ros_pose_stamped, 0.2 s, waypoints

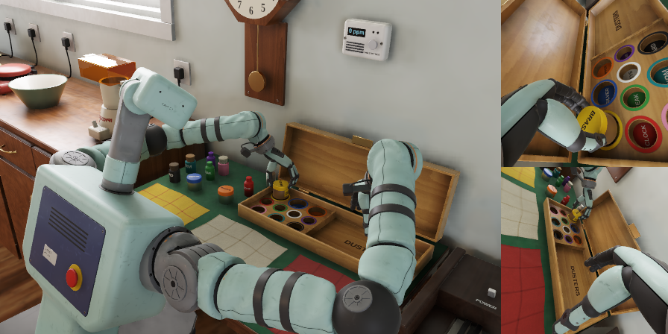R 480 -350 202, 0 0 -100, 70 72 0, 81, tips 13 -10 103, 18 89 104, 3 90 105. L 676 23 65, 0 0 -100, -56 83 0, 40, tips 13 -12 105, 17 -64 105, 3 -66 105. Base. Camera -282 -744 733, 66 61 -45, 68 -73 0
right_pose: {position: {x: 0.4805, y: -0.3496, z: 0.2022}, orientation: {x: 0.375, y: 0.927, z: 0.001, w: 0.001}}
right_gripper: {position: 0.0806}
right_thumb: {thumb_x: 0.0126, thumb_y: -0.0104, thumb_z: 0.1033}
right_index: {index_x: 0.0178, index_y: 0.0890, index_z: 0.1043}
right_middle: {middle_x: 0.0034, middle_y: 0.0896, middle_z: 0.1053}
left_pose: {position: {x: 0.6765, y: 0.0229, z: 0.0654}, orientation: {x: 0.290, y: -0.957, z: -0.002, w: 0.001}}
left_gripper: {position: 0.0400}
left_thumb: {thumb_x: 0.0134, thumb_y: -0.0123, thumb_z: 0.1045}
left_index: {index_x: 0.0175, index_y: -0.0643, index_z: 0.1050}
left_middle: {middle_x: 0.0032, middle_y: -0.0656, middle_z: 0.1051}
base: {forward: 0.0000, left: 0.0000, turn_left: 0.000}

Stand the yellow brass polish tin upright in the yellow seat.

left_pose: {position: {x: 0.6769, y: 0.0229, z: 0.0606}, orientation: {x: 0.294, y: -0.956, z: 0.003, w: -0.001}}
left_gripper: {position: 0.0250}
left_thumb: {thumb_x: 0.0148, thumb_y: -0.0303, thumb_z: 0.1015}
left_index: {index_x: 0.0175, index_y: -0.0541, index_z: 0.1032}
left_middle: {middle_x: 0.0035, middle_y: -0.0607, middle_z: 0.1041}
base: {forward: -0.0001, left: 0.0001, turn_left: 0.000}
